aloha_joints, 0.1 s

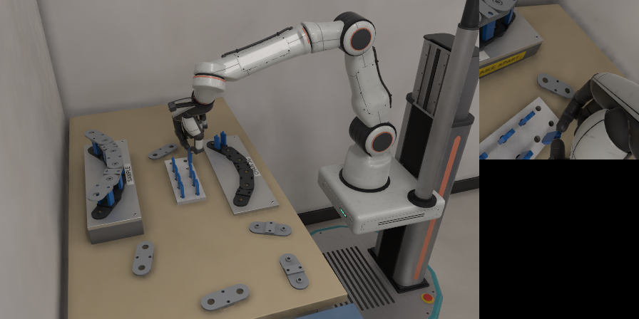R joints -1 14 93 -53 79 60, 638 -77 72, -4 13 -99, 32 -94 -14, 4, tips 24 48 155, 25 83 157, 9 63 91, -14 60 81, -31 59 73. Torso joints 354. Base. Camera 809 1116 828, -22 -81 -55, -96 27 0
[-0.015, 0.236, 1.625, -0.919, 1.379, 1.053, 0.03, 0.024, 0.048, 0.155, 0.025, 0.083, 0.157, 0.009, 0.063, 0.091, -0.014, 0.060, 0.081, -0.031, 0.059, 0.073, 0.354, 0.000, 0.000, 0.000]

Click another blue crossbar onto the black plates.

[0.003, 0.151, 1.719, -0.901, 1.356, 1.008, 0.00, 0.025, 0.056, 0.152, 0.027, 0.075, 0.154, 0.009, 0.064, 0.089, -0.014, 0.061, 0.080, -0.031, 0.059, 0.072, 0.354, 0.000, 0.000, 0.000]
